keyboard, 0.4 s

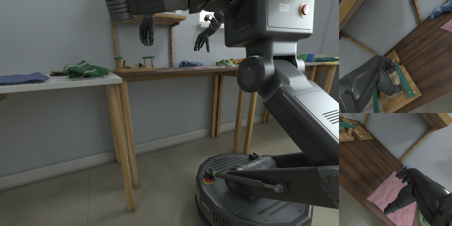R 215 -55 1140, -9 99 11, -59 -14 79, 96, tips 15 -12 123, 21 104 125, 4 106 126, -12 97 123, -29 94 107. L -111 -94 1035, 0 100 0, 37 0 -93, 46, tips 15 -16 125, 21 -78 125, 4 -78 125, -12 -78 122, -28 -81 110. Base. Camera 848, -1 32 95, 100 3 0

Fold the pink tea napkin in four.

R> d5 f1 w5 x12 thumb 0 11 1 index 0 -13 1 middle 0 -11 0 ring 0 -8 -1 little 0 -8 3 L> d10 f1 w7
